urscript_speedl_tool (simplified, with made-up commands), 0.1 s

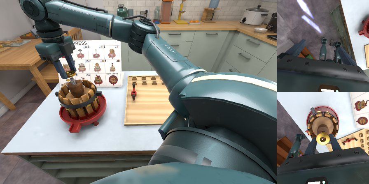R -274 244 400, 0 100 0, 23 0 97, 43. L -438 166 -9, 0 100 0, 65 0 76, 110. Base. Head -50 41. Camera 507, 0 66 75, 100 0 0

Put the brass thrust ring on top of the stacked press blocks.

right: speedl(in_tool([0.004, 0.005, 0.017, 0.00, 0.00, 0.00]), a=5)
right: rq_move(178)
left: speedl(in_tool([0.000, 0.000, 0.000, 0.00, 0.00, 0.00]), a=5)
left: rq_move(0)
set_base([0.000, 0.000, 0.00])
set_head([0.00, 0.00])
